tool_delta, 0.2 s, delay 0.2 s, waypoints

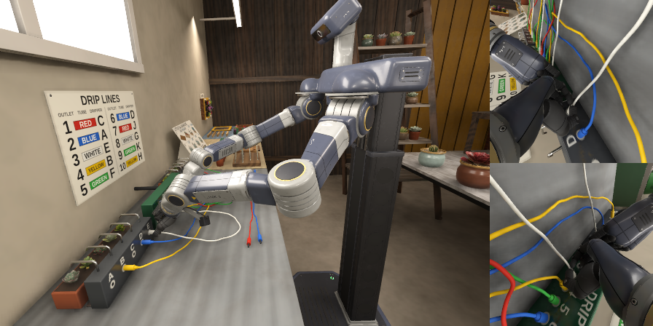R -298 423 766, -66 71 24, -1 31 -95, 0, tips 20 35 107, 20 53 108, 7 45 62, -10 42 56, -22 41 51. L -300 422 635, -67 73 -12, -1 -17 -98, 0, tips 20 -35 106, 20 -54 107, 6 -45 63, -10 -42 56, -22 -42 51. Base. Camera 458, -1 30 95, 100 4 0

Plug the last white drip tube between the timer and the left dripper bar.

R500499502500500501501t499514492i501488493m500500500r501499500l501499500 L500501501500500500508t500505500i498492500m500501503r500501502l499501502 B500500500
